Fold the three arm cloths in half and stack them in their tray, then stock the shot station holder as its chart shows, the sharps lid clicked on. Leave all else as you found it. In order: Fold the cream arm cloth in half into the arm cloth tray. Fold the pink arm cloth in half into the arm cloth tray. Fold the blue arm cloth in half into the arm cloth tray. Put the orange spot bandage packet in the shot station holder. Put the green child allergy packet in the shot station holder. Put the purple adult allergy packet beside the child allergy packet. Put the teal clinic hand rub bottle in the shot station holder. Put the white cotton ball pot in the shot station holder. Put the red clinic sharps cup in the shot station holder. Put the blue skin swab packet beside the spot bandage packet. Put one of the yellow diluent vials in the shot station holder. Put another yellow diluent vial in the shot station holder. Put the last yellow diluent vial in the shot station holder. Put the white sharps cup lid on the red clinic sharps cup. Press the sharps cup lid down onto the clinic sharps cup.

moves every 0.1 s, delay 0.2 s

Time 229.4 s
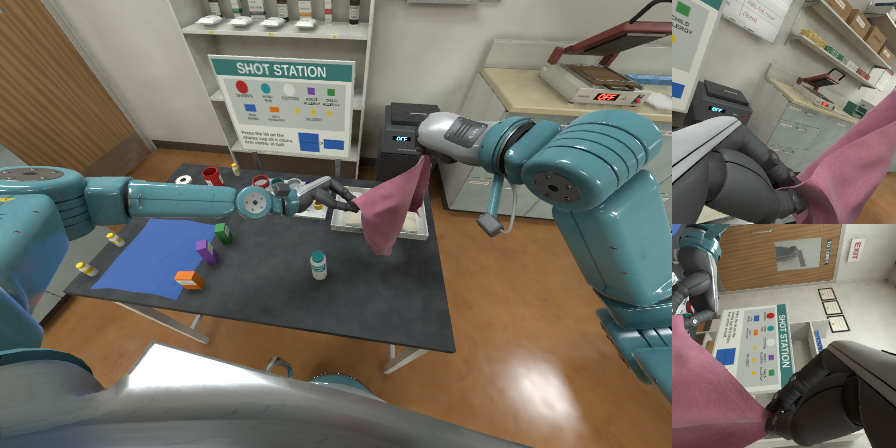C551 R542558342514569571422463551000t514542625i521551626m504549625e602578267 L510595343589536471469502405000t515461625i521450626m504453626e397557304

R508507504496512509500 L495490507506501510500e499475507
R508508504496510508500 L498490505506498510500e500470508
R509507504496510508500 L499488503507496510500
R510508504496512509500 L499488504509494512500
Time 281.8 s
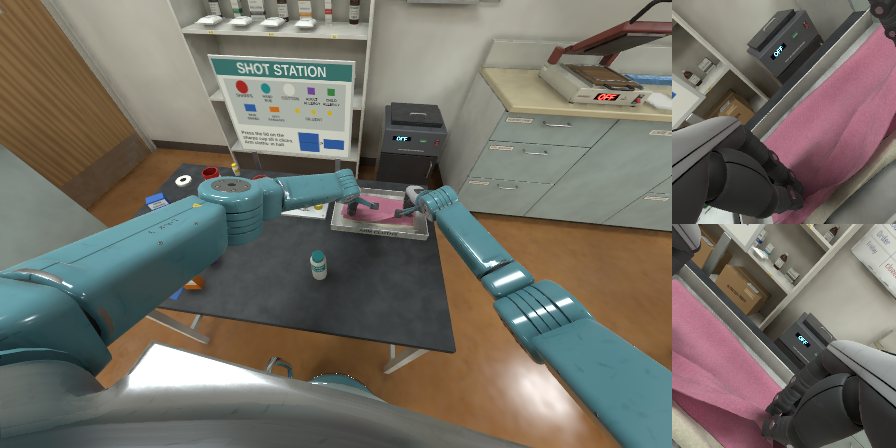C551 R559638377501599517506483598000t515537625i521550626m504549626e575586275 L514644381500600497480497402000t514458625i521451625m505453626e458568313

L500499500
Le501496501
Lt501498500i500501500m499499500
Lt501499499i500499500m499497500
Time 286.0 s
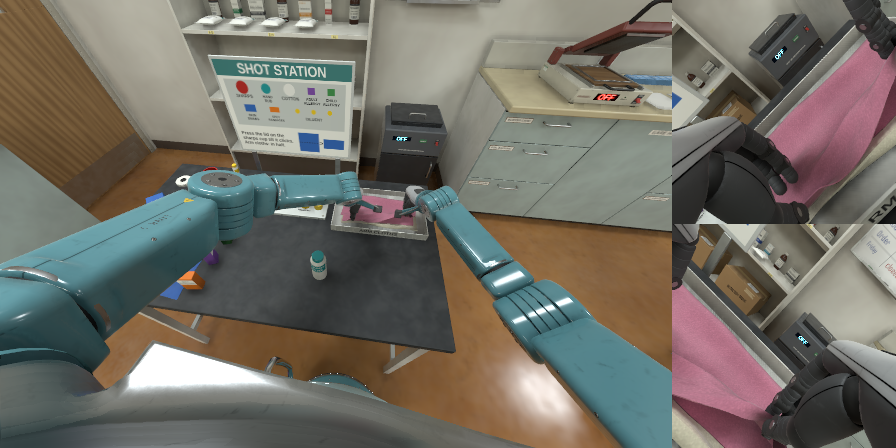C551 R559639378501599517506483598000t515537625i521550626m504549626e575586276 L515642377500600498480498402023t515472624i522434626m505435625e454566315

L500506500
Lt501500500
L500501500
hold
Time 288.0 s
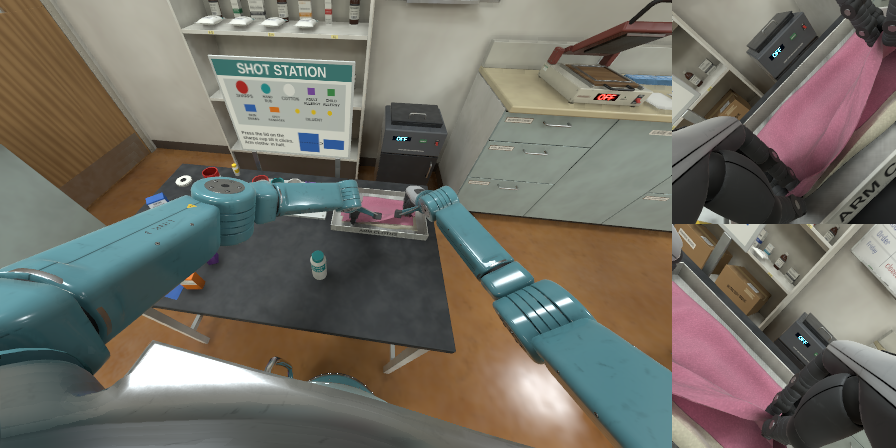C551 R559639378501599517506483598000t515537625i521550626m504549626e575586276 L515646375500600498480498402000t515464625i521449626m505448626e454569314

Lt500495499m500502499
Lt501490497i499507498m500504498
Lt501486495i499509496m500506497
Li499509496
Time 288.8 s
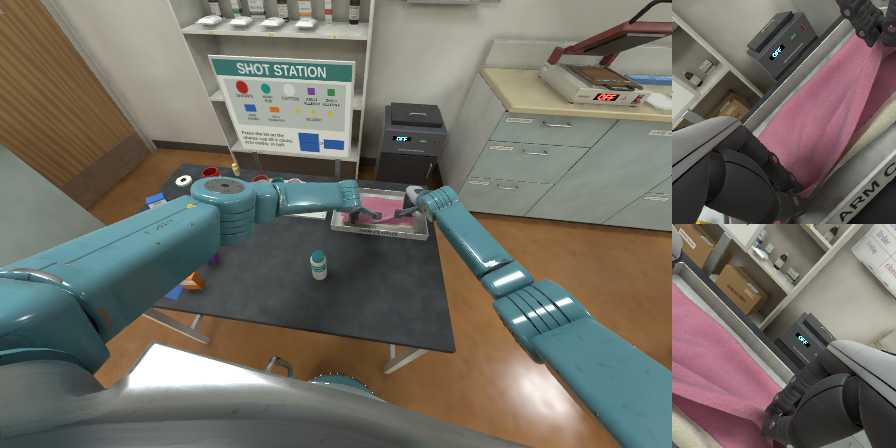C551 R559639378501599517506483598000t515537625i521550626m504549625e575586276 L515646375500600498480498402000t514463625i521454624m504453626e454568314

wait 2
L500499500501500500500
L499498500
L499497500502500499500
L499495501503500499500
L499494501504500499500
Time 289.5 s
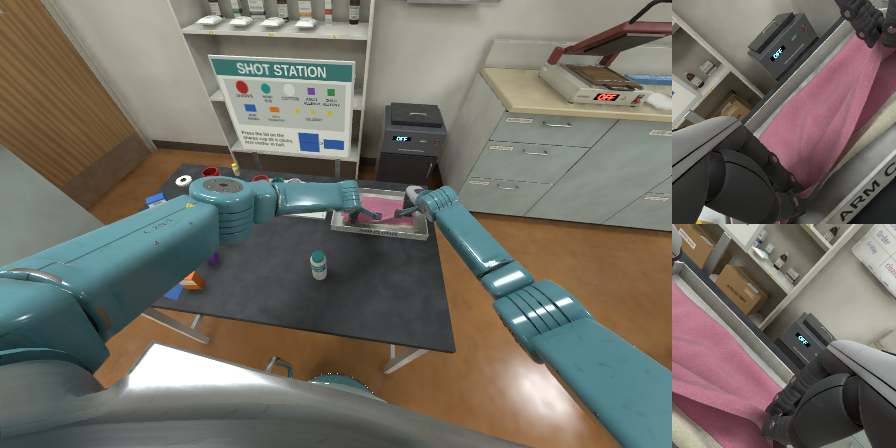C551 R559639378501599517506483598000t515537625i521550626m504549625e575586276 L515645375500600499480499402000t514463625i521454624m504454625e453568314

L499493503504500499500
L500494505504500499500
L501494507504500500500
L501494508504500500500
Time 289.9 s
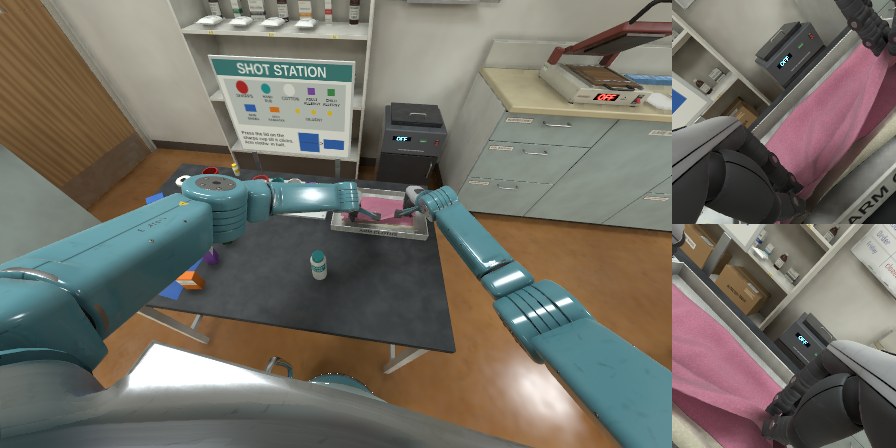C551 R559639378501599517506483598000t515537625i521550626m504549625e575586276 L515643376501600504480505402000t514463625i521455624m504454625e451568315

L502493509505500499500
L502494509505500499500
L501494508504500499500e502496502
L501495507503500499500
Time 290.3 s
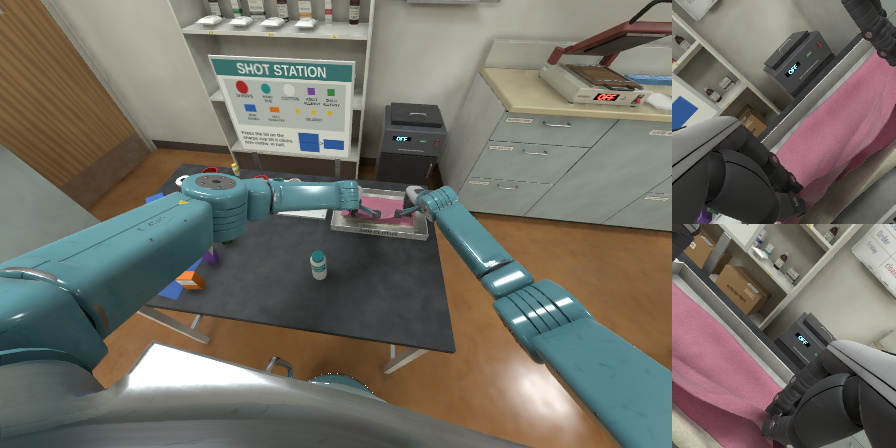C551 R559639378501599517506483598000t515537625i521550626m504549626e575586276 L515640380502599511480511403000t514464625i521455624m504454625e451567315

L501496506503500499500
L501497504503500499500
L501498503
L500499502501500500500
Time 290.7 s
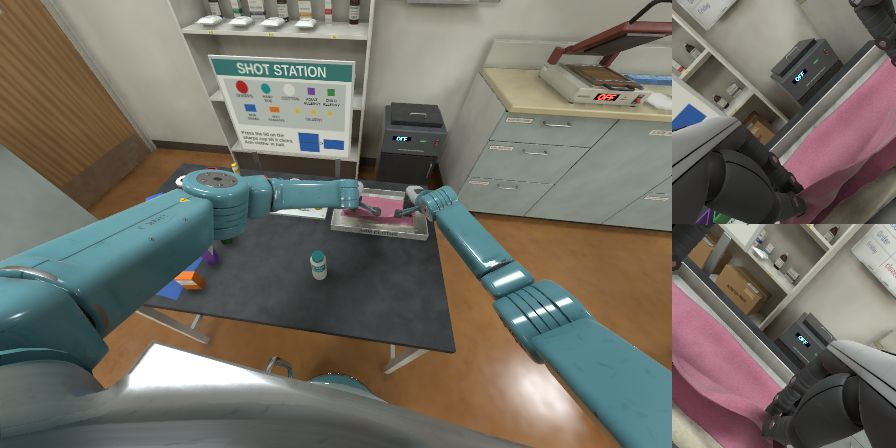C551 R559639378501599517506483598000t515537625i521550626m504549626e575586276 L516638382503599515480515403000t514464625i521455624m504454625e451566315

hold
hold
hold
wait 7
Re503504500 Le498501502
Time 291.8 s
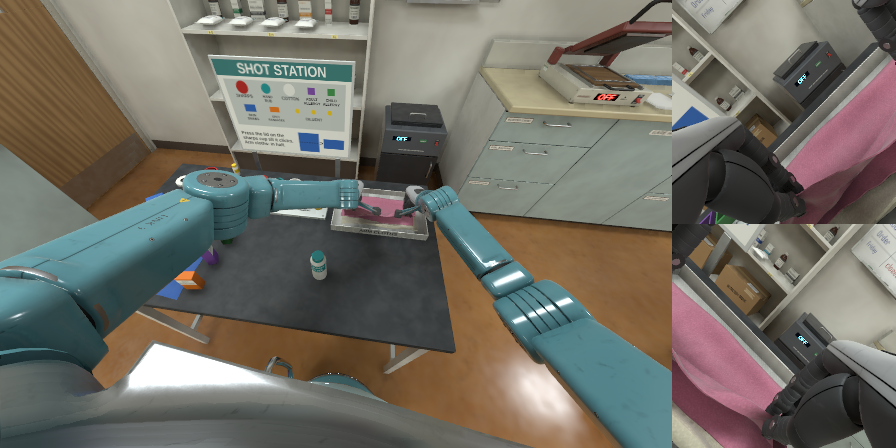C551 R559639378501599517506483598000t515537625i521550626m504549626e575586276 L516638383504598517480517404000t514464625i521455624m504454625e452566315

hold
L500500500
hold
hold
Re502505500 L500500500e498502502
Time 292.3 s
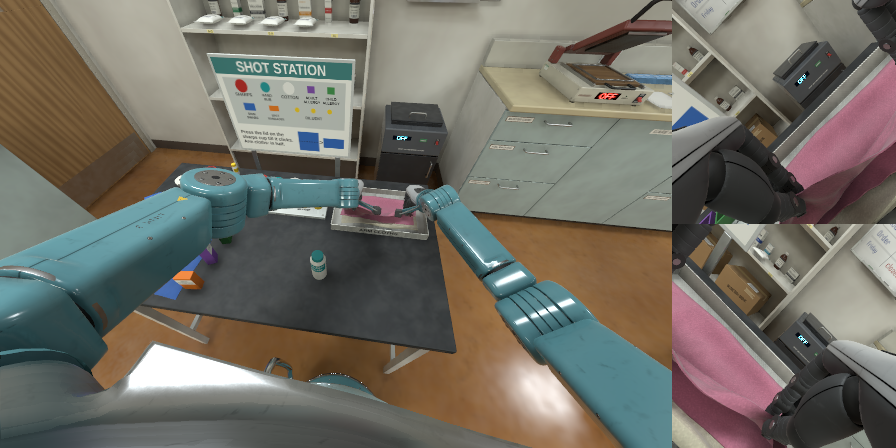C551 R559633373501599517507483598000t515537625i521550626m504549626e575581271 L516632379504598517479517404000t514464625i521455624m504454625e451560313

hold
hold
hold
Re502505500 Le498502502
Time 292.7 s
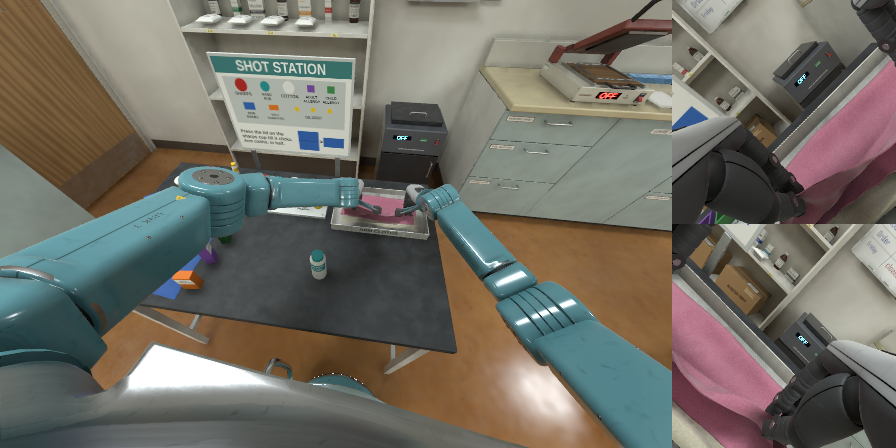C551 R559632373501599517507483598000t515537625i521550626m504549625e576581271 L516631379504599517479517404000t514464625i521455624m504454625e450560313

R500500500
hold
Re502504500 Le498502502
hold
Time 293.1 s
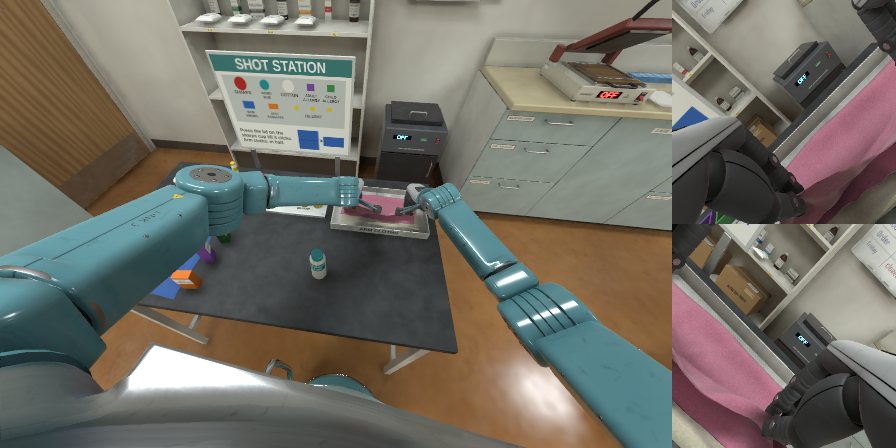C551 R559631373501599517507483598000t515537625i521550626m504549626e576581271 L516630379504598517479517404000t514464625i521455624m504454625e450560313

hold
Re503504500 Le498501502
hold
Re503507500 Le497503503
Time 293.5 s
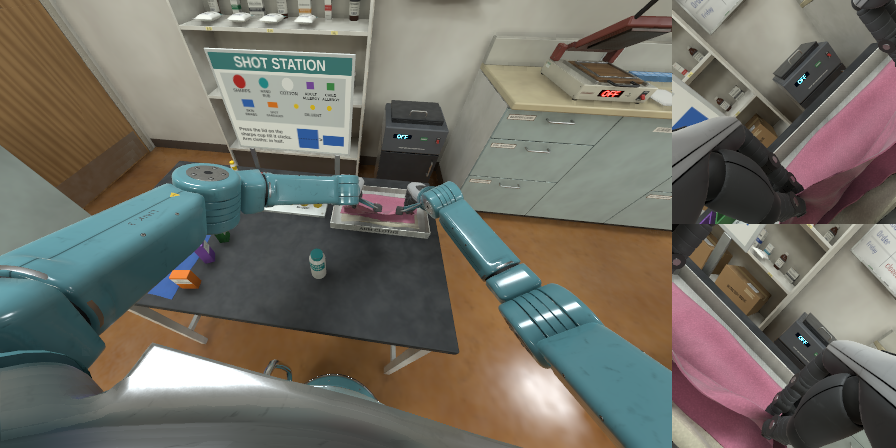C551 R562632372501599517507483598000t515537625i521550626m504549626e580584270 L519631378504598517479517404000t514464625i521455624m504454625e452561312

hold
Re502506500 Le497503502
hold
Re503506500 Le498503502
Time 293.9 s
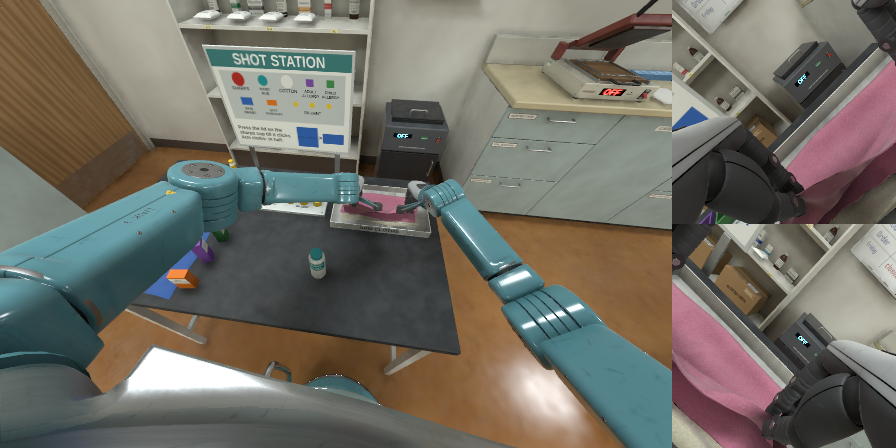C551 R559630375501599517507483598000t515537625i521550626m504549625e578584273 L516629381504598517479517404000t514464625i521455624m504454625e448561317

hold
Re503506500 Le498503503
hold
Re503506500 Le497504503
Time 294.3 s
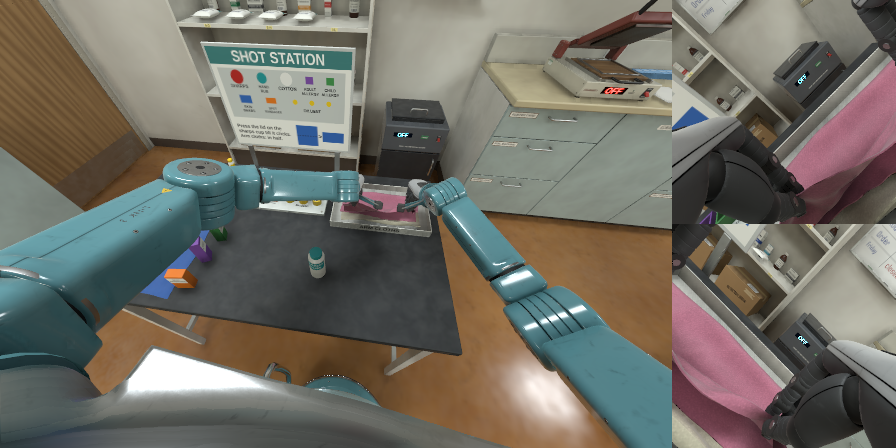C551 R559628374501599517507483598000t515537625i521550626m504549626e579584272 L516628380504598517479517404000t514464625i521455624m504454625e447560317

hold
Re502507501 Le497504503
hold
Re502507501 Le498503503
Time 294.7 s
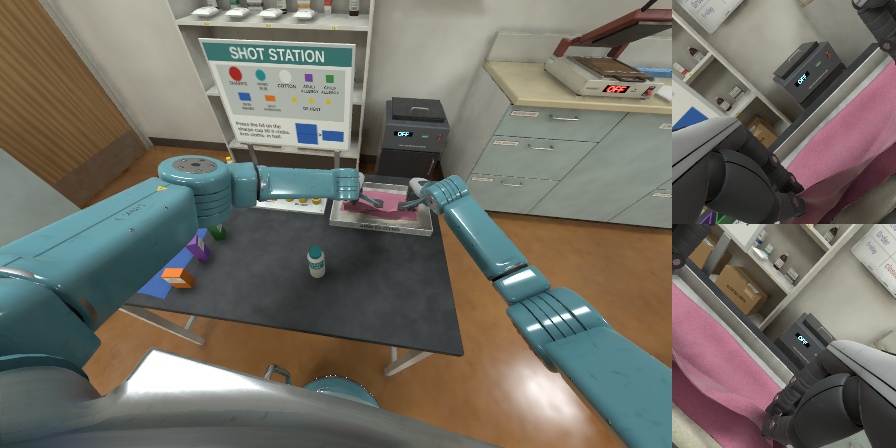C551 R559629370501599517506483598000t515537625i521550626m504549625e581587269 L516629376503598517480517403000t514464625i521455624m504454625e447562312

hold
Re503507501 Le498504503
hold
Re503507501 Le497504503
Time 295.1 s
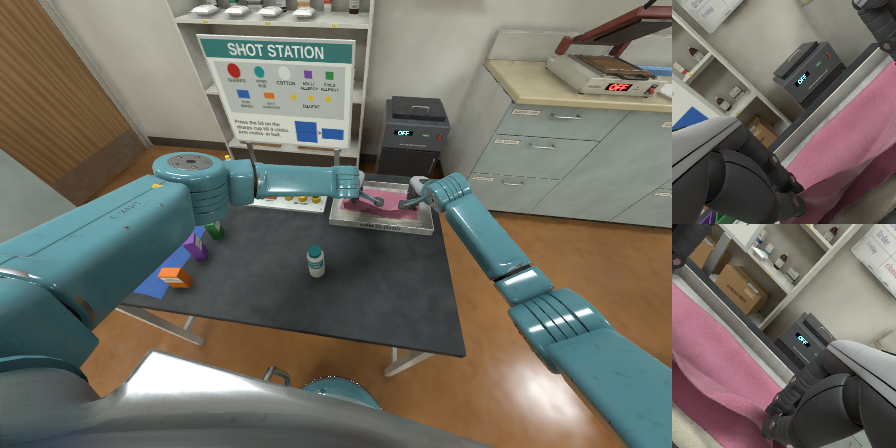C552 R558627372501599517506483598000t515537625i521550626m504549626e580587271 L515626378504598517480517404000t514464625i521455624m504454625e445560316

hold
Re502507501 Le498504503
hold
Re503507501 Le498504503
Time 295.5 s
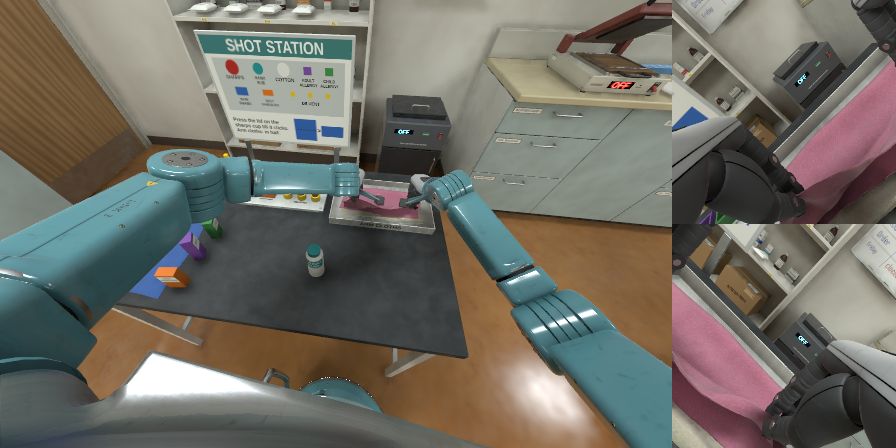C551 R558623372501599517507483598000t515537625i521550626m504549625e580586271 L515622378504598517479517404000t514464625i521455624m504454625e443558317

hold
Re503507501 Le498504503
hold
Re502507501 Le498504503
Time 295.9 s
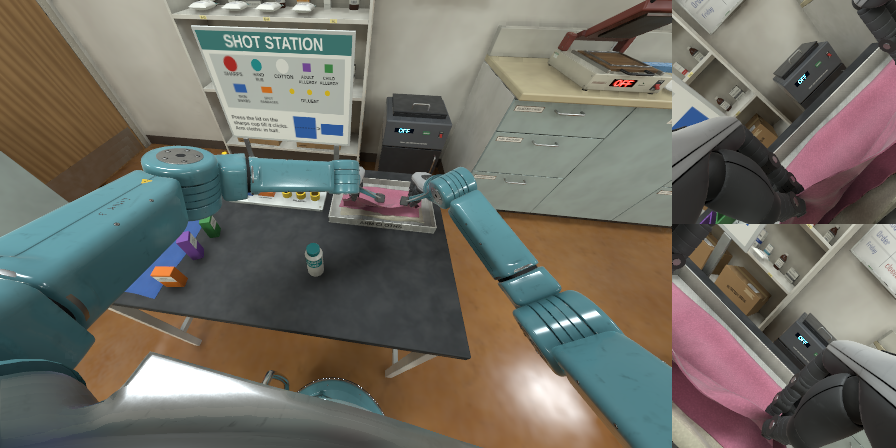C552 R557622369501599517506483598000t515537625i521550626m504549626e581586269 L514621375503598517480517403000t514464625i521455624m504454625e442558315

hold
Re502507502 Le498505503
hold
Re503507502 Le498504503
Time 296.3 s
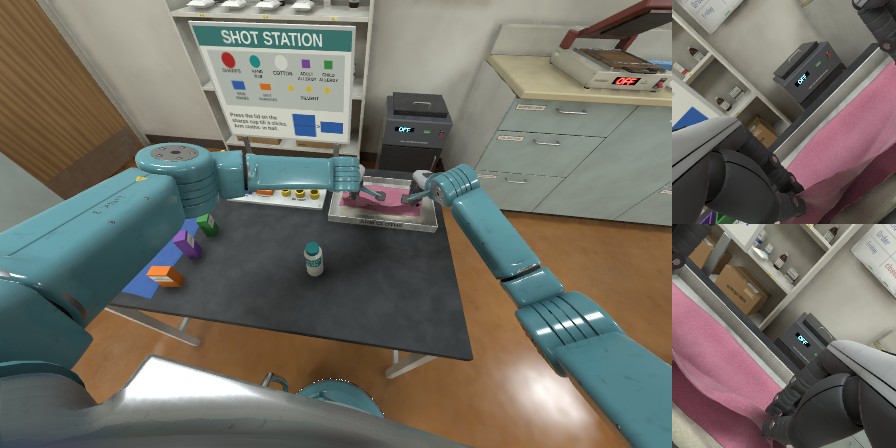C551 R557617369501599517507483598000t515537625i521550626m504549626e581585270 L514617375504598517479517404000t514464625i521455624m504454625e441555317

hold
Re502507502 Le498504503
hold
Re502506502 Le498505502
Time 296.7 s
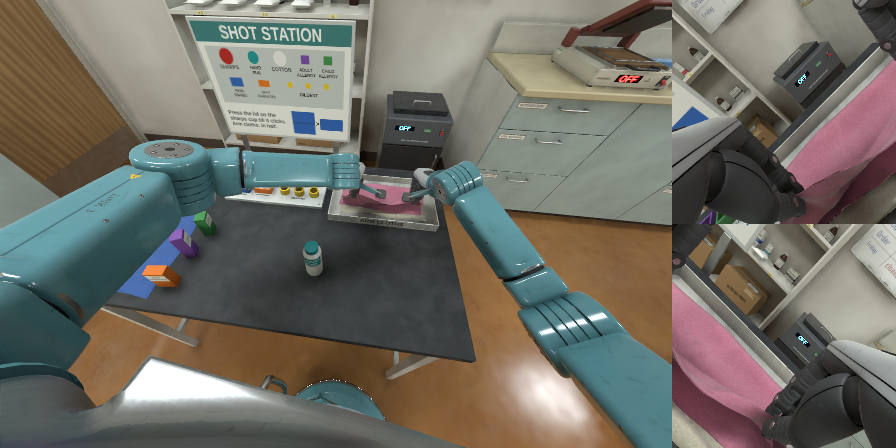C551 R558617369501599517507483598000t515537625i521550626m504549626e583586270 L515616375504598517479517404000t514464625i521455624m504454625e441555318

hold
Re502506502 Le498504503
hold
Re502507502 Le498504503
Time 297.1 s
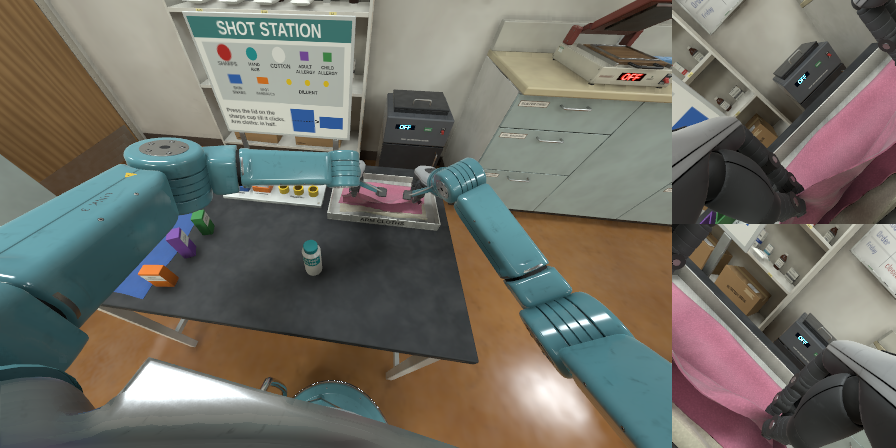C551 R557613367501598517505483598000t515537625i521550626m504549626e584585270 L514612373503598517480517403000t514464625i521455624m504454625e440553315

hold
Re502506502 Le499504503
hold
Re502506502 Le499504502
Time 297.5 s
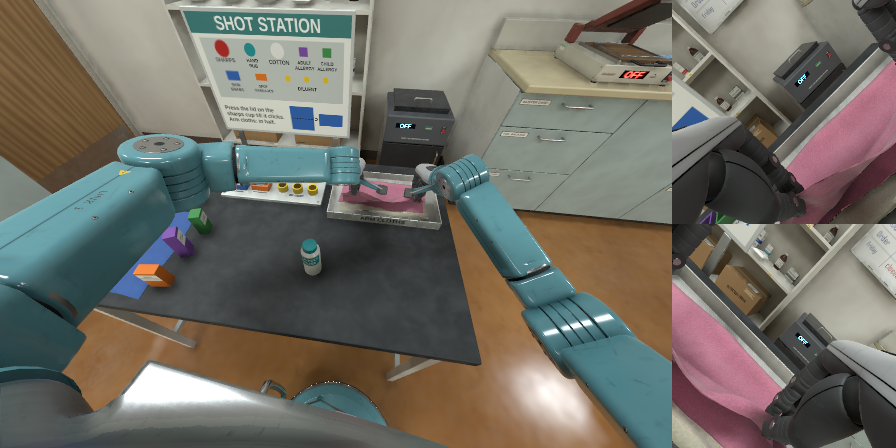C551 R554610370501598517504483598000t515537625i521550626m504549626e583584273 L511610375503598517482517403000t514464625i521455624m504454625e437552318

hold
Re501505502 Le499503502
hold
Re501505502 Le499504502
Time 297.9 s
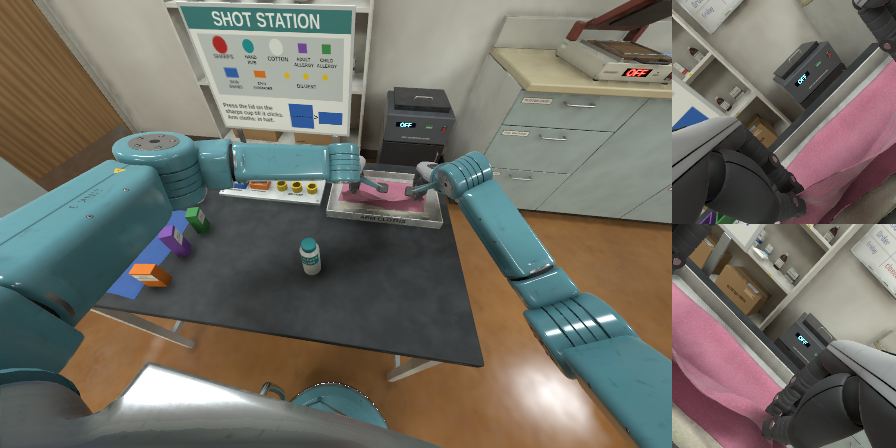C551 R556609365501599517506483598000t515537625i521550626m504549625e584585269 L513608370503598517480517403000t514464625i521455624m504454625e437552315

hold
Re502506502 Le499503502
hold
Re502505502 Le499503502
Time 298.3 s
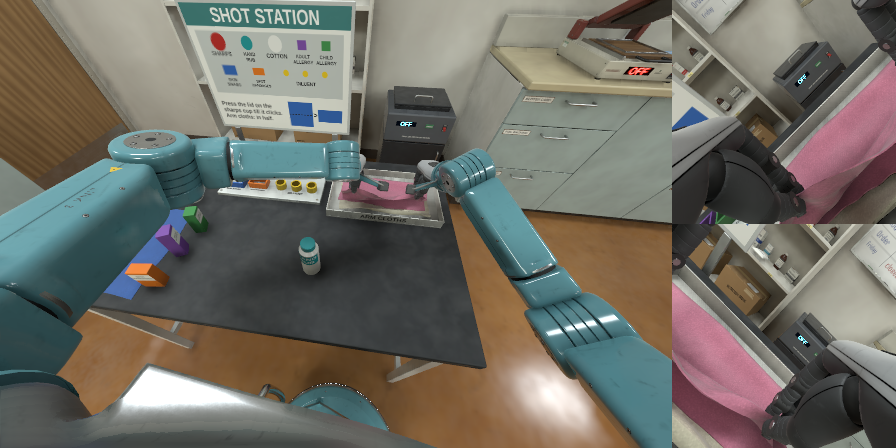C550 R556606361501599517506483598000t515537625i521550626m504549625e584583265 L513605366503598517480517403000t514464625i521455624m504454625e437550312

hold
hold
Re501504502 Le499502502
hold
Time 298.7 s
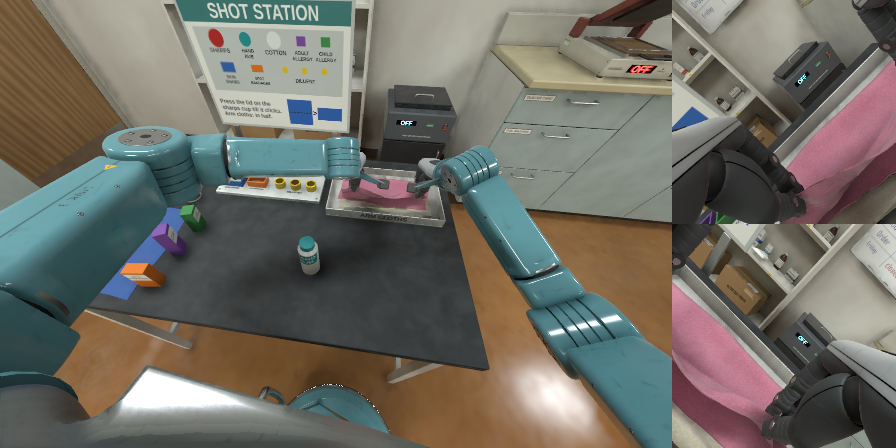C550 R556604360501599517506483598000t515537625i521550626m504549625e585583265 L513603365503598517480517403000t514464625i521455624m504454625e436548312

hold
Re501503501 Le499502501
hold
hold
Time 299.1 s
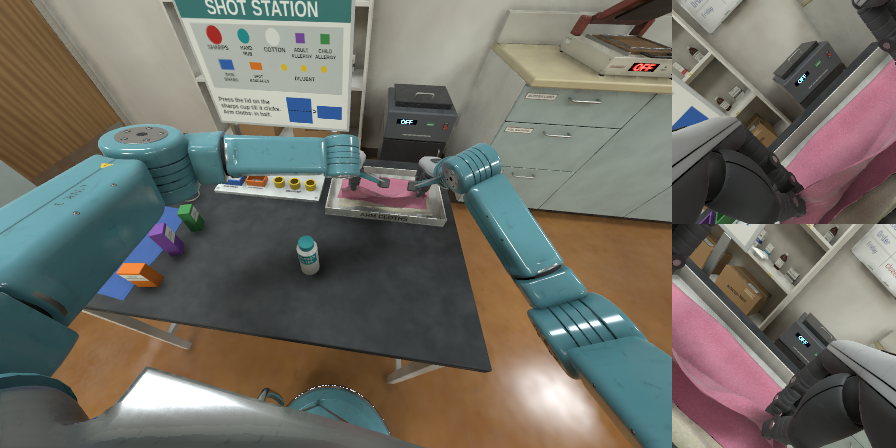C551 R558605362502599517508483598000t515537625i521550626m504549626e584585267 L515604369504598517478517404000t514464625i521455624m504454625e437550318

Re501502501 Le500501501
hold
hold
Re501503501 Le499502501
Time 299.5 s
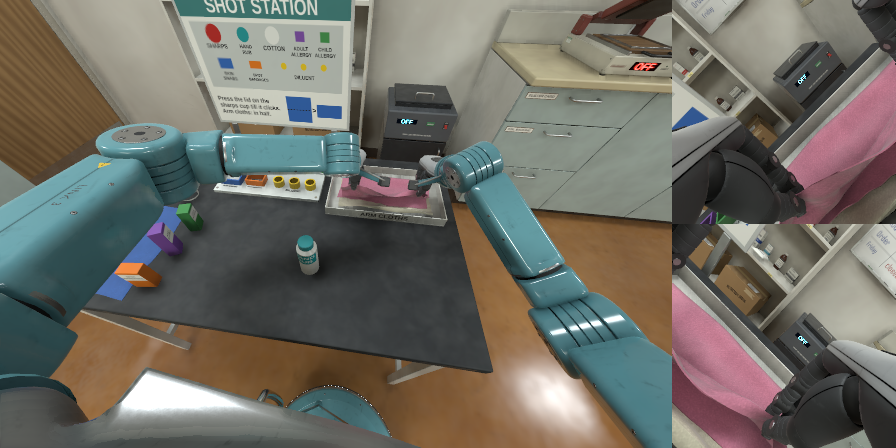C551 R558604362502599517508483598000t515537625i521550626m504549626e584585267 L515603368504598517478517404000t514464625i521455624m504454625e436550318

hold
hold
hold
hold
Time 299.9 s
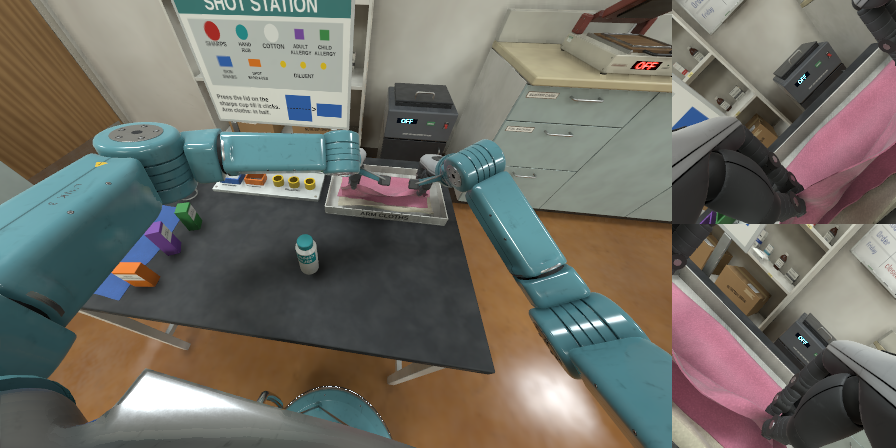C551 R556603361501598517507483598000t515537625i521550626m504549625e585585268 L514602367504598517479517404000t514464625i521455624m504454625e436550316

Re501503501 Le500502501
hold
hold
hold
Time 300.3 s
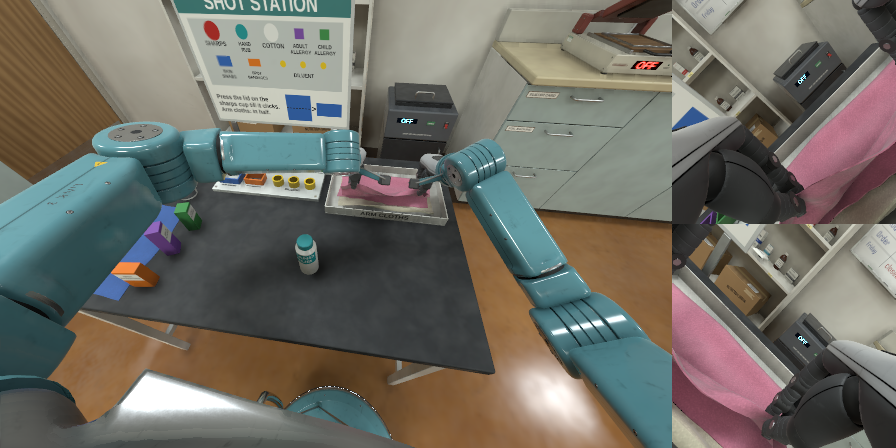C551 R556603361501598517507483598000t515537625i521550626m504549625e585585268 L513602367504598517479517404000t514464625i521455624m504454625e436550316

R500500500 L500500500
hold
hold
hold
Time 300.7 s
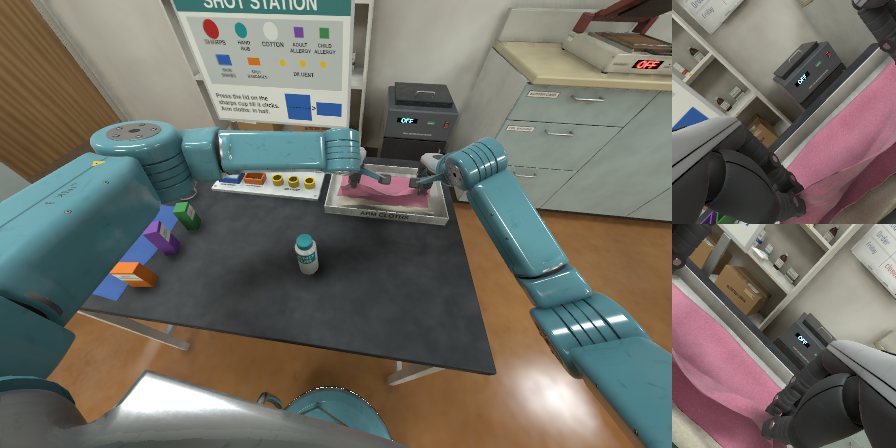C551 R556602360501599517507483598000t515537625i521550626m504549626e585585267 L513601366504598517479517404000t514464625i521455624m504454625e436549315

hold
R500499501501500500500 L500499500
R500498501 L500498501501500500500
R500496502502500500500 L500495503502500499500
R501494504502500500500 L500493504502500499500
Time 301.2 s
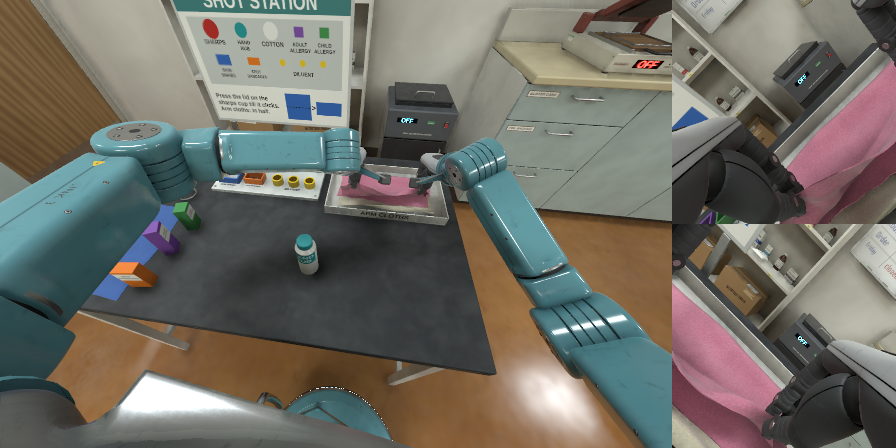C551 R556602361501598518507482598000t515537625i521550626m504549626e585585267 L513601366504598517479517404000t514464625i521455624m504454625e436549315

R501492506503500500500 L500490505503500499500
R501491507504500500500 L501488506504499499500
R501489508505500500500 L501485507505499499500
R501487509506500500500 L501483508506500499500
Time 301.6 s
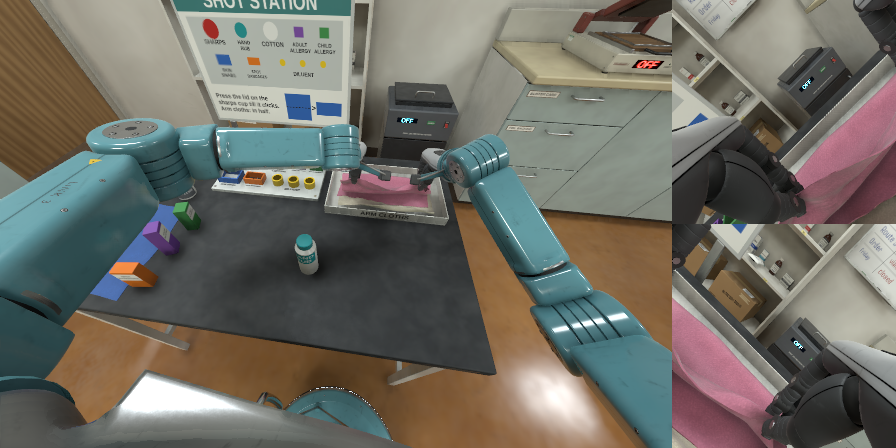C551 R557599363501598521507479597000t515537625i521550626m504549625e585584268 L514598368505598521479521404000t514464625i521455624m504454625e435549315

R501485510506500500500 L501482509506500499500
R501485511507500499500 L501481510506500499500
R502486513507500499500 L501482512507500499500
R502488514507500500500 L501485514507500498500
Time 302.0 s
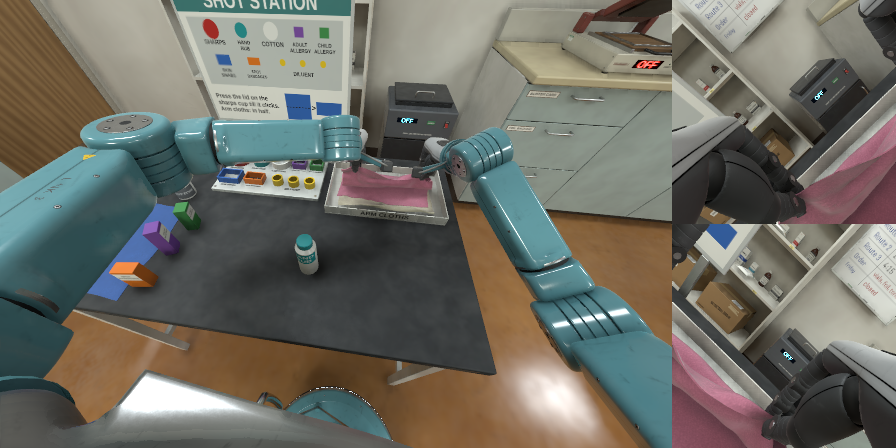C551 R557594366501596528507472596000t515537625i521550626m504549625e585583269 L514592371506596528480528406000t514464625i521455624m504454625e435547316

R502490516507500500500 L502488516507500498500e502495501
R503493517507500499500 L503490518507500499500
R503494518507500499500 L503492520507500499500
R502495518508500500500 L503494520507500498500
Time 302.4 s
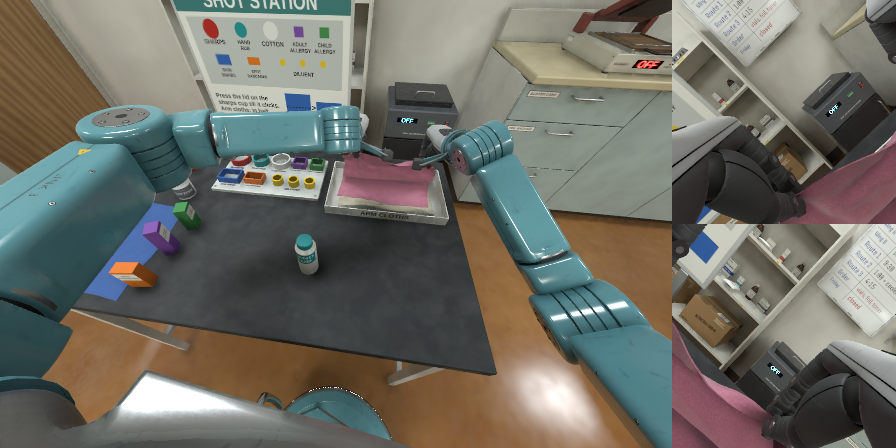C551 R558589373502592539506461592000t515537625i521550626m504549625e584581271 L515584378508592538481539410000t514464625i521455624m504454625e435545316

R502498518508500500500 L503497521507500498500
R503501518507500499500 L503500521507500499500
R503504518507500499500 L503504521507500499500
R502507518507500500500 L502508520507500498500
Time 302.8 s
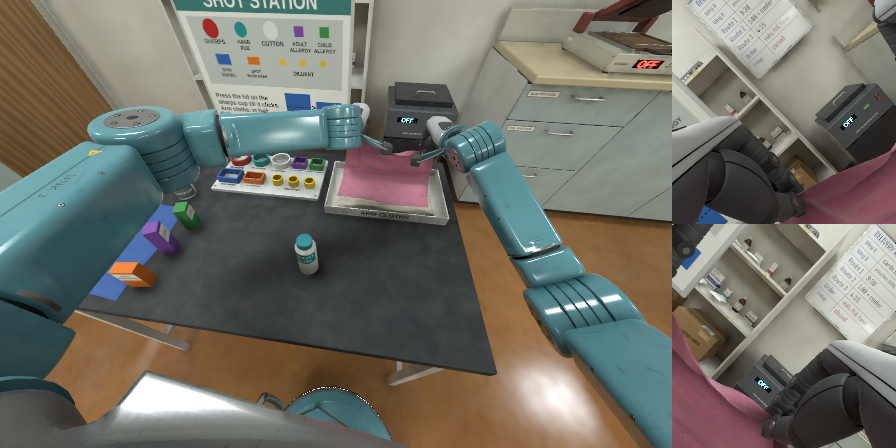C551 R559587381503587548506452587000t515537625i521550626m504549625e582580272 L516582388510588547482548414000t514464625i521455624m504454625e438545316

R502509516506500500500 L502510518506500498500
R502509513505500500500 L502511514505500499500
R501510510504500500500 L502511510504500499500
R501511507503500500500 L501511507503500500500e506505499
